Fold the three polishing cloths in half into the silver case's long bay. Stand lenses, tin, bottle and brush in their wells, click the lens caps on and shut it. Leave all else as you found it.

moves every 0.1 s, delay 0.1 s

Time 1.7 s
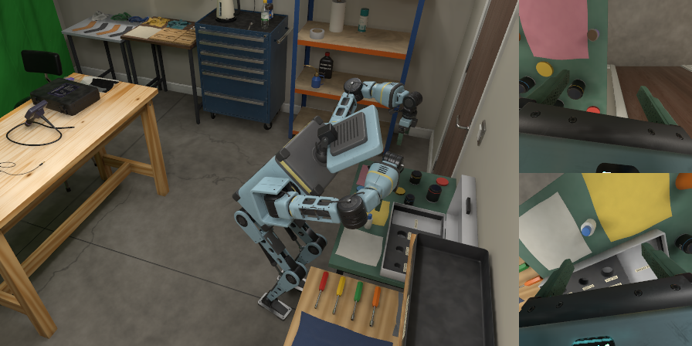C539 R635807576499600500555500583110e587764518 L683799684500600500555500584110e625756733

hold
R499497494500499499500 L492499495500499500500
R498492486499497499500 L479497488500497500500
R496489480499496498500 L470495482500496500500
R496488478499496498500 L468495481500496500500
R497489478499496498500 L468495481500496500500
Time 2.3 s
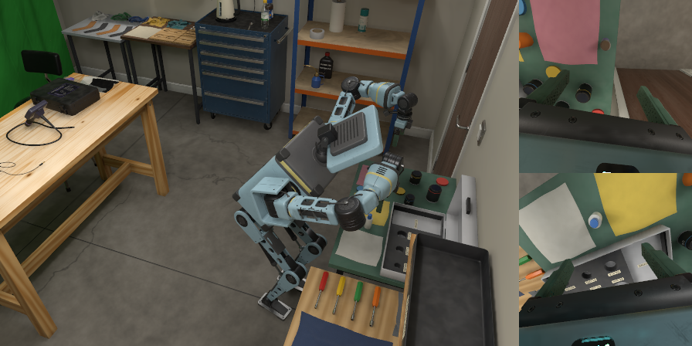C539 R634804570502600500552499586110e584763515 L674797678500600500551500586110e622754733

R497489479498495498500 L469495481500496500500
R497489479498495498500 L468495481500496500500
R497489479499496498500 L468495481499496500500
R497489479499496498500 L469495481499496501500
R497488479499496497500 L469495481500496501500
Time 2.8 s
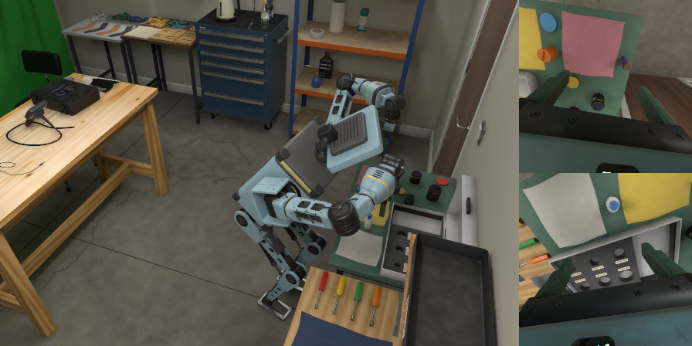C539 R633798558506600498545500589110e578762508 L657795668501600500544500590110e616748732

R497488479498495497500e485495489 L469496481500496500500
R496489479498495498500e486496490 L468496481500496500500
R497492485499497499500e490497493 L476496486499497500500
R499496493
L499500499
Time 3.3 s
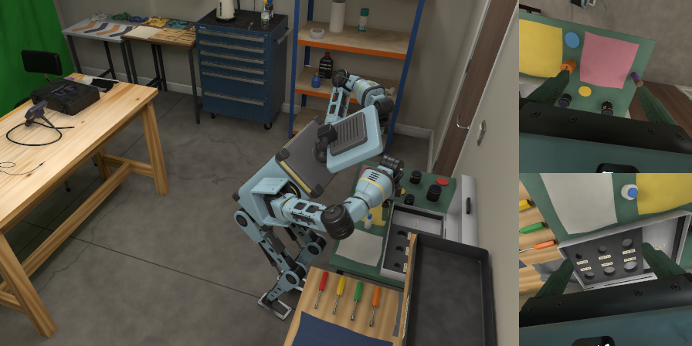C539 R631792549510599496538500592110e571760502 L643792659501600500538500592110e610741729

L501501500500500501500
hold
hold
R500501499
Re500499499 Le499496500
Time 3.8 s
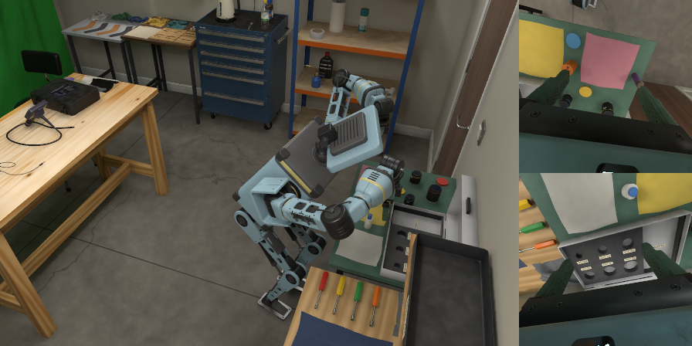C539 R631793548510599496538500592110e571760502 L643793659500600500538500592110e610740729

R500501500e499497499 L501501500e500493500
Re499494499 Le502490501
Re499493498 Le503489501
Re498492498 Le504486501
R500502500e498491498 Le505485501
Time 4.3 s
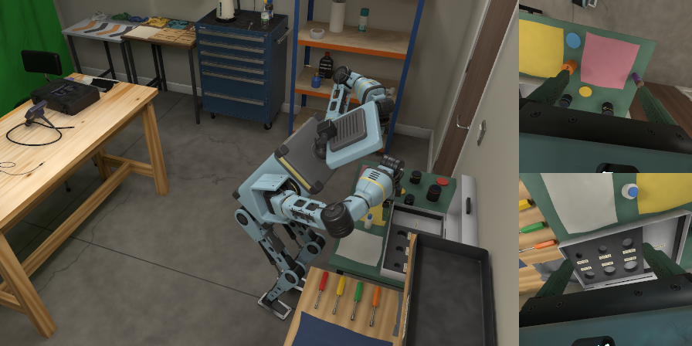C539 R631793549510599496538500592110e570758502 L643793659500600500538500592110e610737729

Re498490498 Le505484501
Re498490498 Le505483501
Re498489498 Le506482501
R500500500e498489499 Le506483500
Re498490499 Le506484500
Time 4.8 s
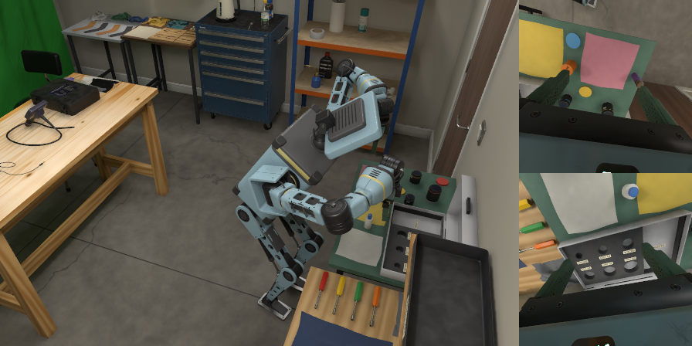C539 R631793549510599496538500592110e570752501 L643793659500600500538500592110e613728729

R500500500e499491499 L500500500e505486500
Re499492500 L500499500e505487500
R500499500e499493500 L500499500e504490500
Re499495500 Le502493500
hold
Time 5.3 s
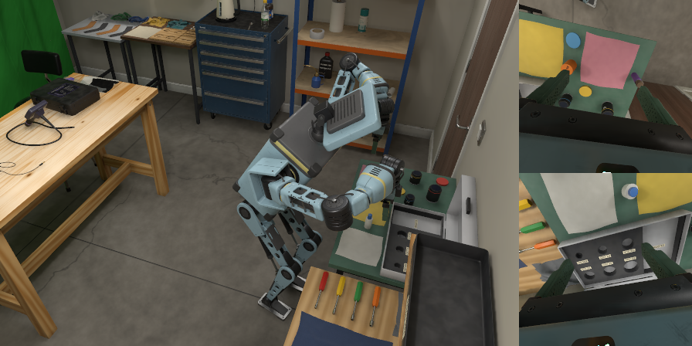C539 R631793549510599496538500592110e569748501 L643793659500600500538500592110e616720729

hold
hold
hold
L501499500499499500500
L503500500498498500500
L504500500496497501500e502511508
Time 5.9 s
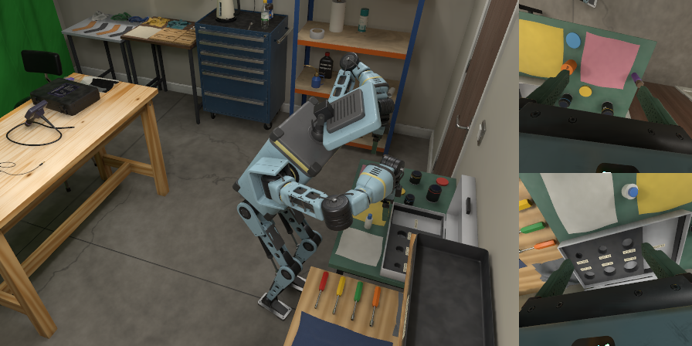C539 R631793549509599496538500592110e569747501 L643793659500600500538500593110e616720729

L505500499495496502500e505517511
L506501499494495502500e505521513
L507502499493494502500e506524513
L508502498492493503500e506527514
L509504496492493504500e510531512
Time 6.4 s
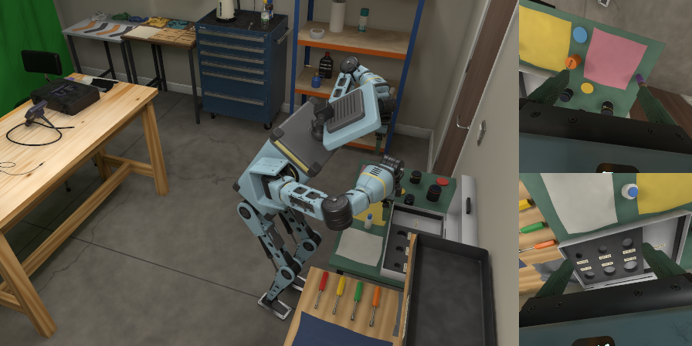C539 R631793549510599496538500592110e569747501 L646793658497599490530511595110e618729735

L509506494491494505500e513535510
L509506491491494506500e516538509
L509507489491495506500e518540505
L509509485491496507500e521541501
L508509481492497508500e524541497
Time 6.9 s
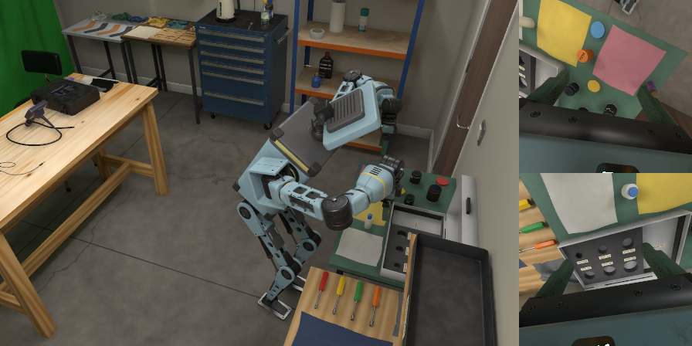C539 R631793549510599496538500592110e569747501 L651796655490596473517529594110e625748740

L506510478494498508500e528540490
L505510474495500507500e531537484
L504509470496502507500e533535478
L502508467498503507500
L500507465499504505500e533523469
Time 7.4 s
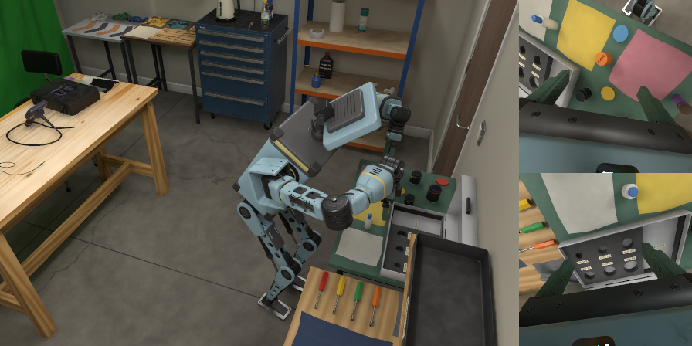C539 R631792549510599496538500592110e569747501 L654801642477590462510541590110e640769734

L498506463501505504500e532512465
L496503461503506502500e534506457
L494502461505506501500e532503455
L494503465506506499500e527498456
L493501467507506497500e524493455
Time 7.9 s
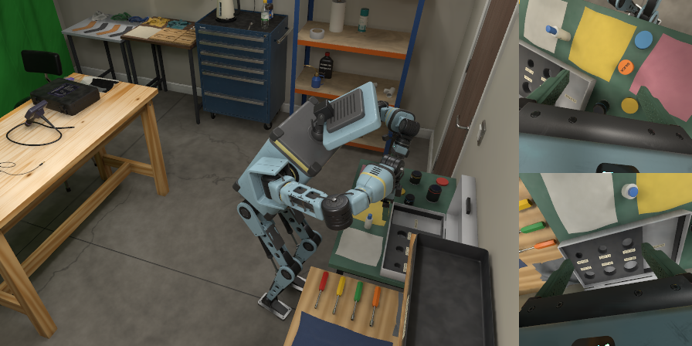C539 R631793548509599496538500592110e569747501 L652804621467589469517537591110e661777708

L493500470508506496500e520489457
L493500472508505495500e516485458
L495500475508505493500e513483460
L495500478508504492500e510482463
L496499481508503492500e507482467
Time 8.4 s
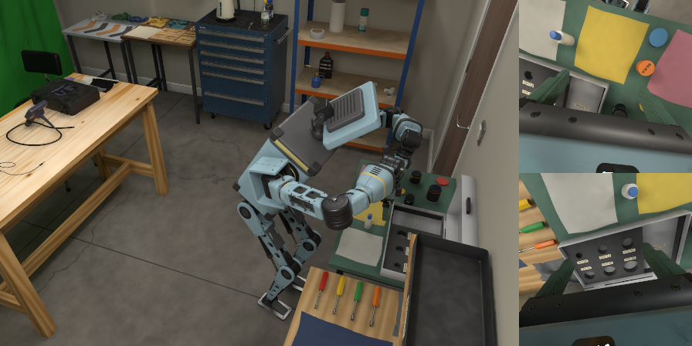C539 R631793548510599496538500592110e569747501 L649805607473595485528523593110e669771690

L497498484507503492500e504481470
L498498487506502492500e502482475
L499499490506501493500e500482477
L500498492505501494500e499484481
L500499494503501495500e499489486
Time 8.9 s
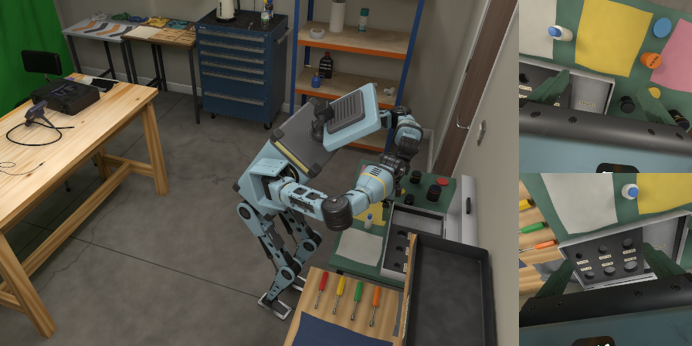C539 R631793549509599496538500592110e569748501 L648804599486599499535506594110e671761674

L500500496502500496500e499494491
L500499498501500498500
L500499499
hold
hold
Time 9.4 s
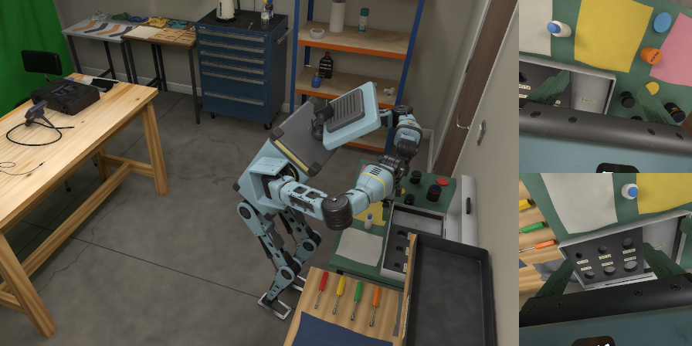C539 R631793549510599496538500592110e569747501 L648804597492600503535500594110e670757670

hold
R490503506500499499493 L500504500500500499489
R481506513500499499484 L500507499500501499476
R475508518 L500510498500501499500
R474508519500500499490 L500510498500501499479
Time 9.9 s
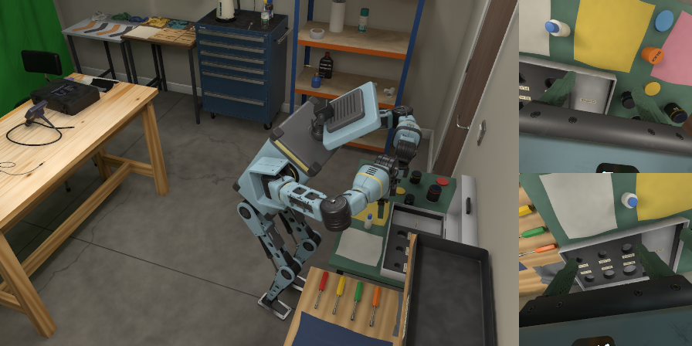C539 R626794552511599496538500593094e568747500 L648806596493600503536500593086e671758670

R474509520500499499500 L500512499499501499500
R475510521499499499490e500497501 L500512499499501498482
R476511522499499499500e502497502 L500513499
R477512522500499499488e505500504 L500513499499500498488
R479512521500499499500e506500504 L501514499
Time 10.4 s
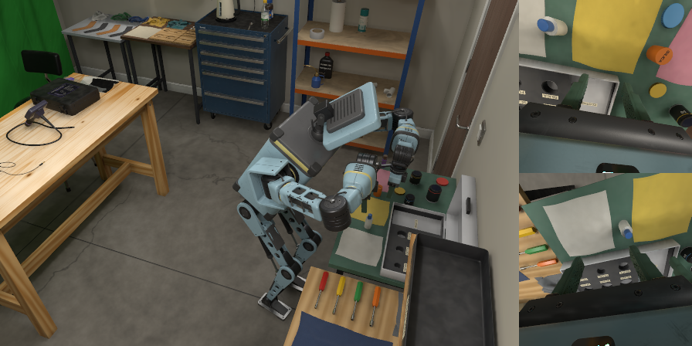C539 R612799563513599495536500593067e567747499 L648812596495600502537500593047e671761669

R482513521500499499494 L501514500500501499500
R487513524 L501514500
R492513527500500500495 L500515500
R499513533500500500500 L500515500
R504513539500500500496 L500515500499500499500e500504500
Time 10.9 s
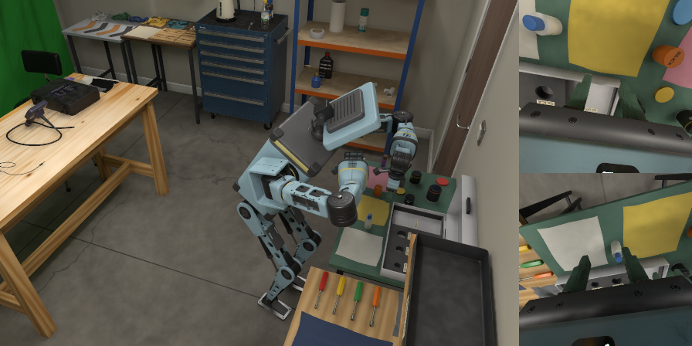C539 R605806576515599494536500593051e574747505 L648820596497600502538500592044e671765669

R508514542 L500515500
R511516541 L500515500
R512517537 L500515500
R512519533e520507531 L500514500
R513522530501501500500 L500514500
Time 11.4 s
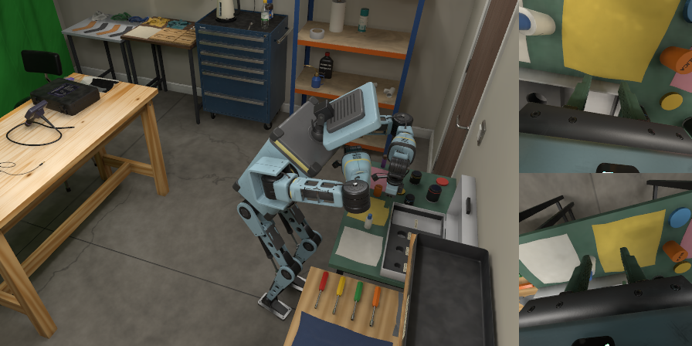C539 R610815597514599494536501593047e589750524 L648828596497600501538500592044e671768669

R512524528501501500497 L500514500
R510525522501501499500 L500513500
R507526514500501499500 L500512500500500499500
R503526507500501500500 L500511500
R501526503 L499511500
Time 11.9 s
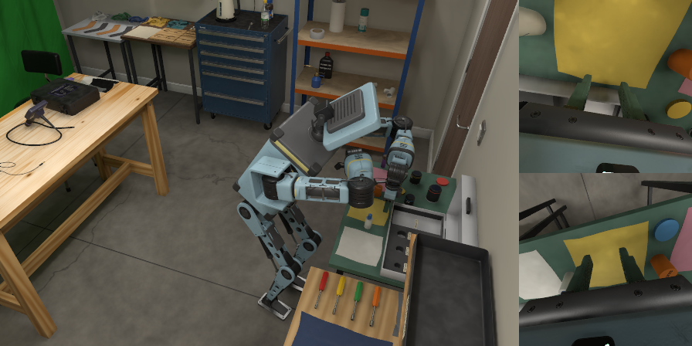C539 R616828609515599494538500593044e597757537 L648835596498600501538500592044e671772669

R500526500 L500510500
R500523500 L500509500
R500514501e501505502
hold
hold
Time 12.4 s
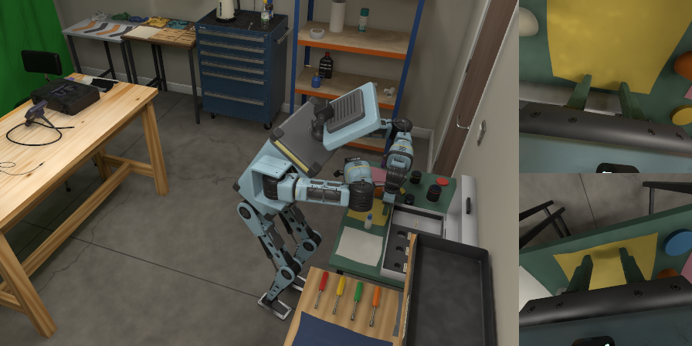C539 R616839609514599494538500593044e598764539 L648839596498600501538500592044e671775668

hold
R500500499 L500500500
R500501499 L500501500
R500502500 L500503500
R500503500 L500504500
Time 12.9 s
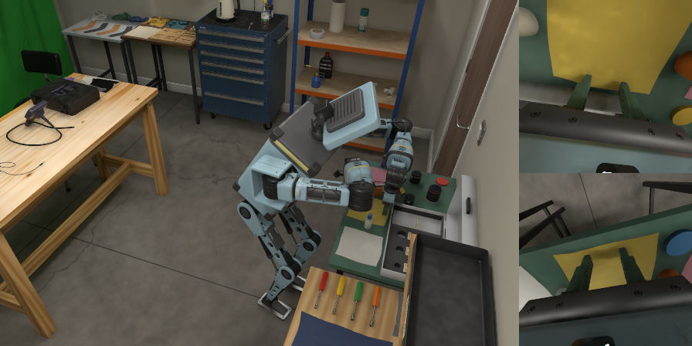C539 R616839609514599494538500593044e598764539 L648840596498600501538500592044e671775668

L500503500
R501502500 L500503500
R501503500 L500503500
R500503500 L500503500
R500502500 L500503500
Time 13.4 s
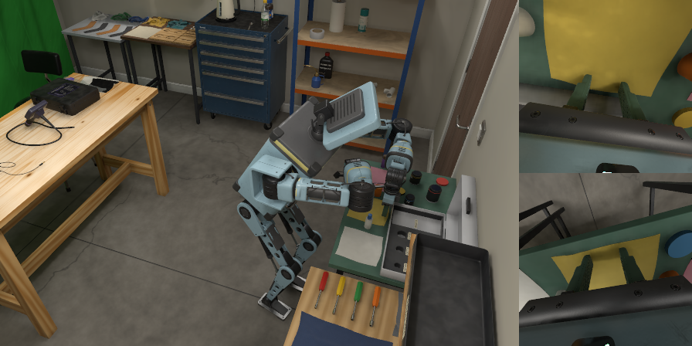C539 R616841609514599494538500593044e598765539 L648842596498600501538500592044e671776668

R500502500 L500503500
R501503500 L500503500
R501503499 L500503500
R501502499 L500503500
R500502500 L500503500
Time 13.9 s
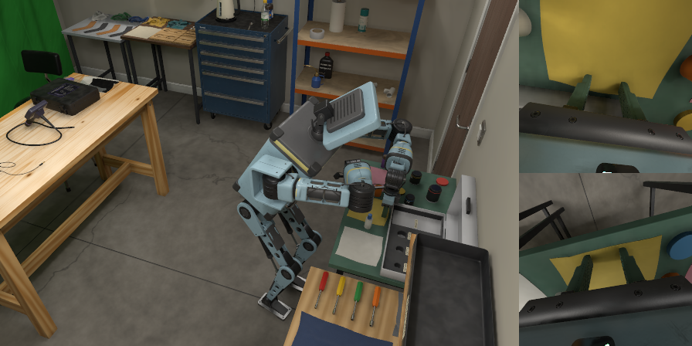C539 R616842609514599494538500593044e599766539 L648843596498600501538500592044e671777668

R500503500 L500504500
hold
hold
R501503499500500500496 L500504500500500500495
L500503500
R500502500
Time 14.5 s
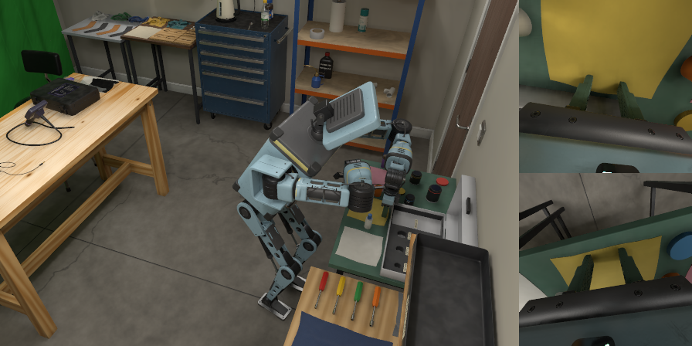C539 R616842609514599494538500593041e599766540 L648843596499600500538500592040e671777668

hold
R501502500501500500496 L500503500500500501496
hold
hold
hold
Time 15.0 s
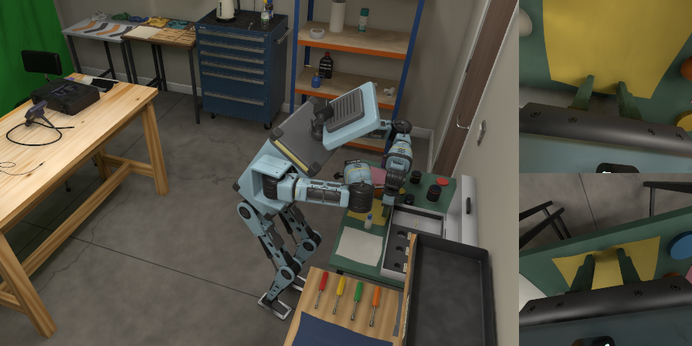C539 R616842609514599494538500593037e598766539 L648843596499600500538500592037e671777669

R501503500500500500495 L500503500501500500495
hold
hold
R501502501 L500503501
R500502500500500499495 L500503501500500501496
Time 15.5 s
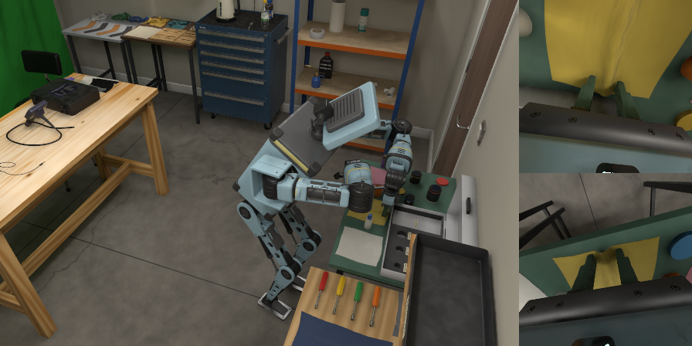C539 R616842609514599494538500593033e598766539 L648843596499600501538500592032e671777668

hold
hold
hold
R501503500501500500496 L500503501500500500495
hold
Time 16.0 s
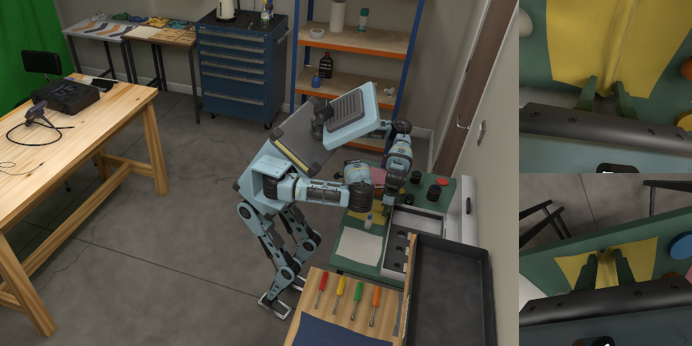C539 R616842609515599494538500593025e599766539 L648843596498600501538500592024e671777668

R500502501
hold
R501502501500500500496 L500504500501500500496
L500503500
hold
R500503500 L500503501
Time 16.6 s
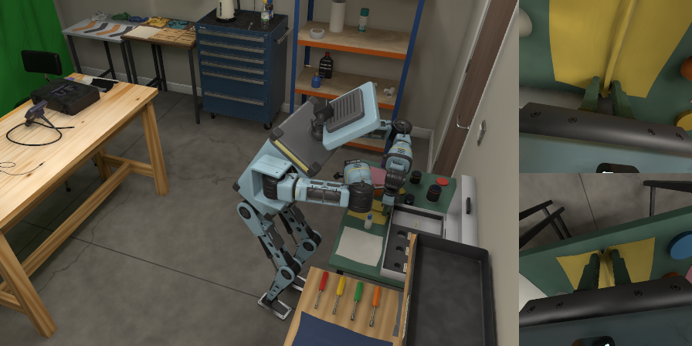C539 R616842609515599494538500593021e599766539 L648843596499600501538499592020e671777668

R500503500501500500495 L500503501500500501496
hold
R501502501
L500504501
R501502501500500500496 L500504501500499500495
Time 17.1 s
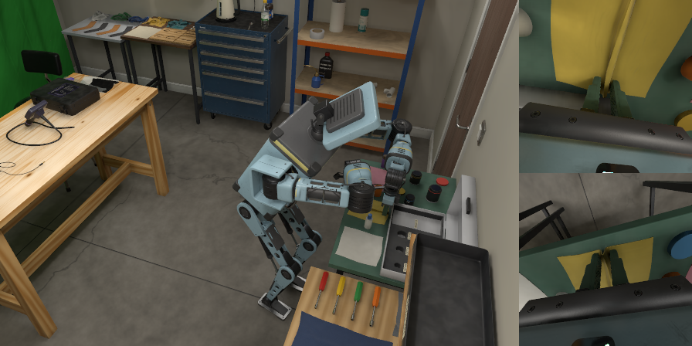C539 R616842609515599494538500593016e598766539 L648843596499600501538500592017e671777668

L500503501
R500503501
hold
R500502501500500500497 L500503501500501501497
R500502501500500500497 L500503501500501501505
R500503500500500500497 L500504500501500500490
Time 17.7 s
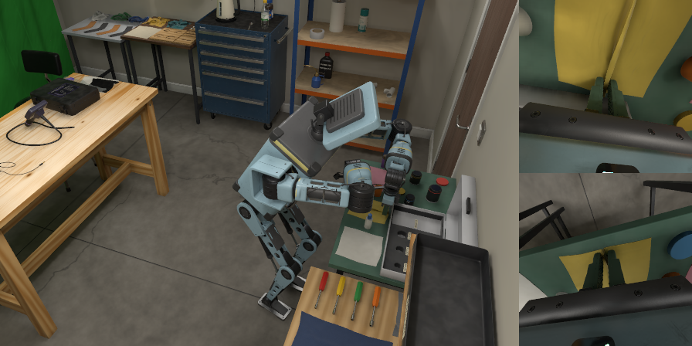C539 R616842609515599494538500592010e599766539 L648843596499600500538500592009e671777669

L500503500
R500502500501500500503 L500503500500500500505
hold
R500503500500500500495 L500503500500500501495
hold
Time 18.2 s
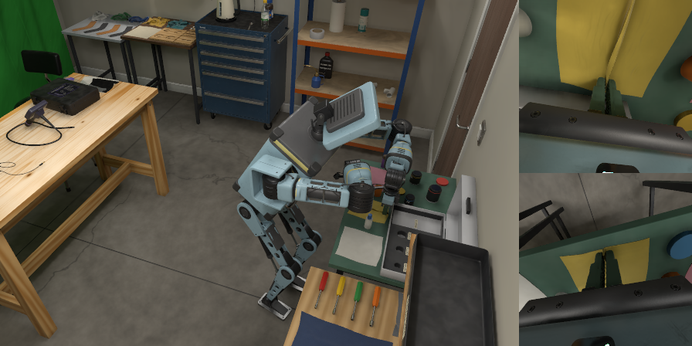C539 R616842609515599494538500592005e598766539 L648843596499600501538500592005e671777668

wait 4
R500502500
hold
hold
hold
R500497500 L500498501
R500491500 L500492501
R500485500 L501486500
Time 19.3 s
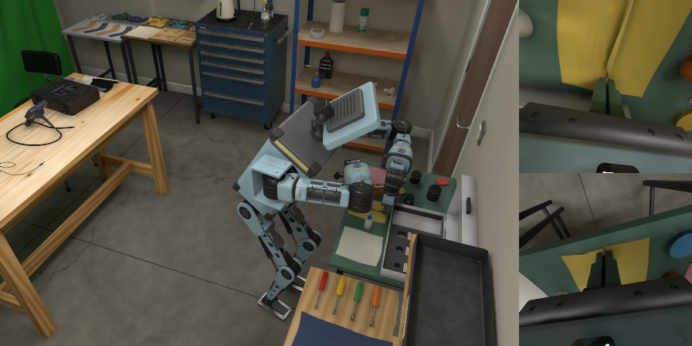C539 R616841609515599494538500592002e598766539 L648842596498600501538500592002e671777668

R500482501 L500482500
R500481501500499501500 L500481500
R501481500 L500480500
R501480499 L500479500500499500500
R501479499 L500479500
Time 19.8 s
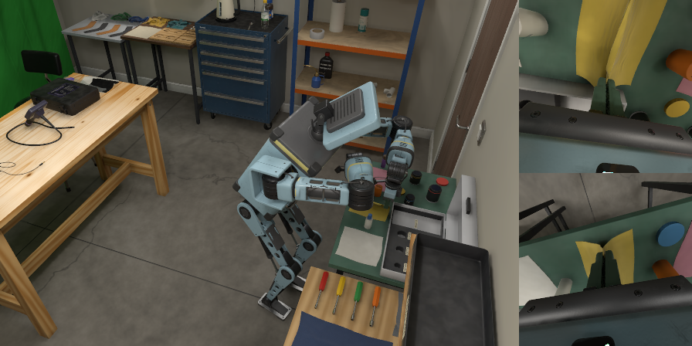C539 R616831609514599494537500593002e598761538 L648832596498600501538500592002e671773669

R502479499 L501479500
R503479499 L503479499500500499500
R504480498499500499500e497486499 L504480499e500495499
R505480498e497486499 L504480498e500487501
R506481498e497489498 L505481498
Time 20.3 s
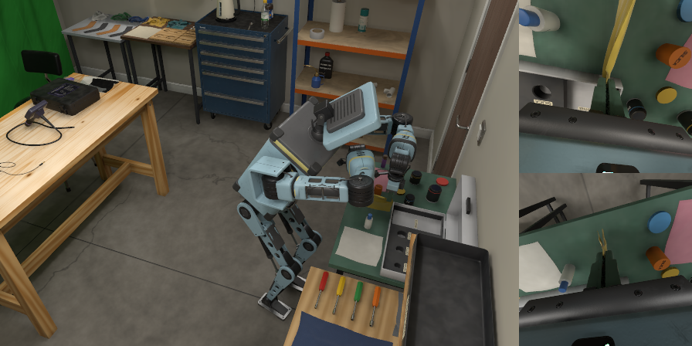C539 R618820608515599494537500593002e596755537 L649821595499600501537500593002e671768669

R506483497e497490498 L506482497499500499500
R506486497e498493499 L506486498
R505487498 L505487498
R503493499500499499500 L503493499
L501498500
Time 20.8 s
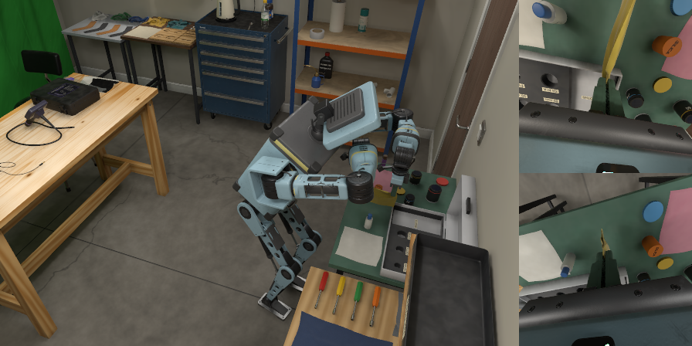C539 R621812607515599494537500593002e595750536 L652813594500600500537500593002e671762669

R500500500
hold
hold
hold
hold
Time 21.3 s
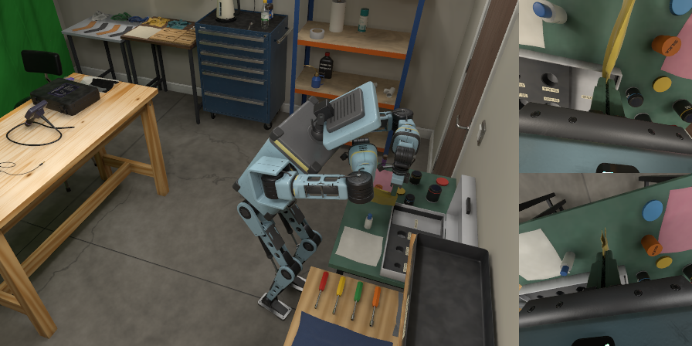C539 R621811607516599494536500593002e595750536 L652813594500600500537500593002e671762669

hold
hold
hold
hold
hold
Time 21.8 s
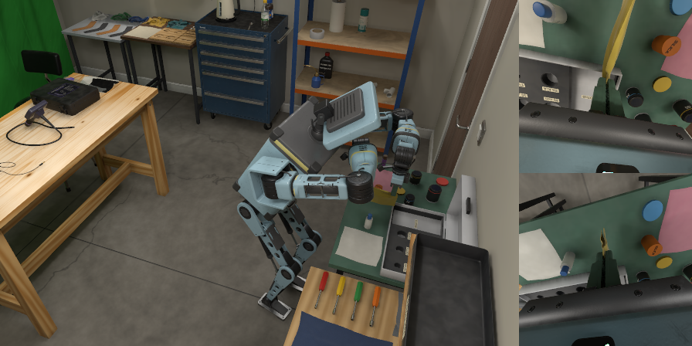C539 R621812607516599494536500593002e595750536 L652813594500600500537500593002e671762669

hold
hold
hold
hold
hold
hold
